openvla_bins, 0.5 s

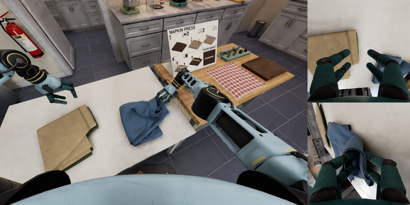R 41 -7 678, -65 69 30, 56 18 81, 21, tips 19 -19 131, 19 18 130, -19 18 131, -19 -17 131. L -435 -30 527, 14 49 86, 81 -56 18, 38, tips 19 27 131, 19 -27 131, -19 -27 131, -19 27 131. Base. Head 0 54. Camera 591, 0 -58 -81

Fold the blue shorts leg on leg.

128 128 128 128 128 128 49 128 128 128 128 128 128 128 128 128 128 128 128 128 128 128 128 128 128 87 128 128 128 128 128 128 128 128 128 128 128 128 133 118 128 128 128
